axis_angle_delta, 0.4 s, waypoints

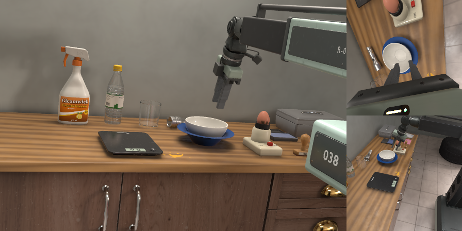R -24 -865 163, 0 -32 -95, -1 95 -32, 30. Camera 606 487 439, -33 -92 -22, -94 30 12

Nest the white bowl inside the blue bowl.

done
